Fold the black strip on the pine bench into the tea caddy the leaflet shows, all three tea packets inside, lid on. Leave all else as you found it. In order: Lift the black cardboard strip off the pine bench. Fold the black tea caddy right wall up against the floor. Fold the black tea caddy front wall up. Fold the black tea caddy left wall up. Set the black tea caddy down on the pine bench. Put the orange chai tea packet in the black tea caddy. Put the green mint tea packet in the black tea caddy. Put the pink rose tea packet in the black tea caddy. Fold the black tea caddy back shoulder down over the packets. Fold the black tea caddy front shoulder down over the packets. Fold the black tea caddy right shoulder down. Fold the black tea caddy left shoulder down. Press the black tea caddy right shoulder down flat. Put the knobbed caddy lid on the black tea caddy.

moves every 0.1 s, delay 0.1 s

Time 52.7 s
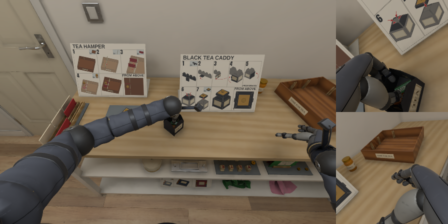C547 R622624341476564573595499532094t515492624i521601626m504601626r488602621l472601604e611617220 L508644371500600500502500400010t515471624i515436625m507455565r490457557l479459552e435598310

L500497499
L500491498500500500500
L500481497t500501500i500499500m500500502r500502504l500501502
L502475499501497498500t500505500i500495500m500501507r500501504l500501505
L506474505503493496500r500500504l500501505
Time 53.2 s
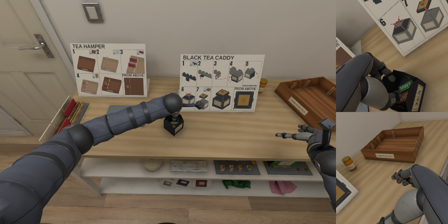C547 R622624341476564573595500532094t515492624i521601626m504601626r488602621l472601604e611617220 L508638371500600501503500400011t515471624i515435626m507455566r490459559l479460553e435597311

L509479514506487492500t500504500m499499504r500500504
L510488523509479488500t500502500m499500502r500500502
L506496526510474485500m499500502r500500502l500500502e519506498
L499499526511471485500m500500502r500500502e515507496
L489501523511470485500m500500502e512510494
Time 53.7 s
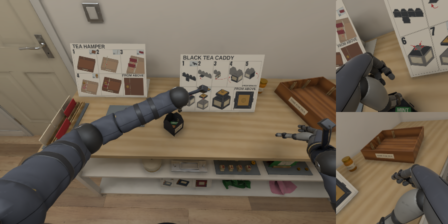C547 R622624341476564573595500532094t515492624i521601626m504601626r488602621l472601604e611617220 L512631381517597518539510408018t515476624i516430626m506456573r490459564l478461558e441597311

L481502519511469485500r500501501l501500501e508512492
L473503514511468486500r500501501e504512492
L467505508510468487500
L461506501509468489500
L457508493509467490500
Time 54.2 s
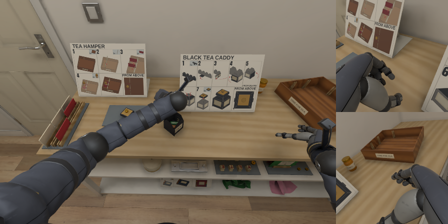C547 R622624341476564573595500532094t515492624i521601626m504601626r488602621l472601604e611617220 L498632390521585549585509449018t515476624i516430626m506456574r490460566l479461560e445603307

L455509485509467492500
L454509478508468494500e491514486
L456508471508470496500e489514485
L460506466507473498500e492518480
L467504468505478499500e498520476
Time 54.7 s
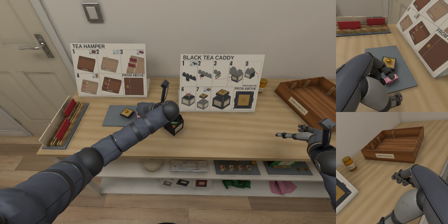C547 R622624341476564573595500532094t515492624i521601626m504601626r488602621l472601604e611617220 L474636379496574567600501506018t515476624i516430626m506456574r490460566l479461560e441612299

L478502475503485500500e506520476
L488502484501491500500e511516479
L495501493e508509488
hold
hold
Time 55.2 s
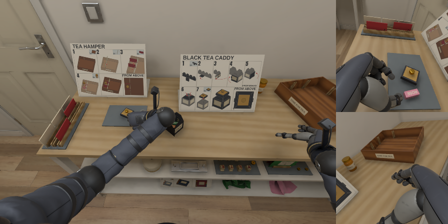C547 R622624341476564573595500532094t515492624i521601626m504601626r488602621l472601604e611617220 L464637370483571568597499525018t515476624i516430626m506456574r490460566l479461560e443620289

hold
L500505504
L499512509
L496521515500501500500
L495527519
L495528520
